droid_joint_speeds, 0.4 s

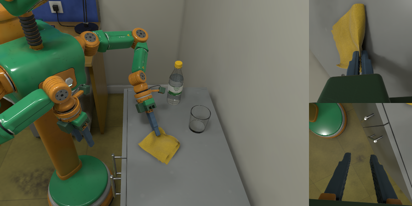R joints 94 30 -72 110 -81 100 -23, 328 -56 142, 3 14 -99, 97 24 6, 36. L joints 63 77 -89 127 31 -42 -33, 418 200 23, 66 -21 -72, -68 22 -70, 3. Torso joints 726. Camera 761 -264 738, -45 57 -69, 76 65 5

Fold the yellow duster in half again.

[0.00, 0.00, 0.00, 0.00, 0.00, 0.00, 0.00, 0.55, 0.01, 0.00, 0.00, -0.01, 0.02, 0.01, -0.01, 1.00, 0.000]
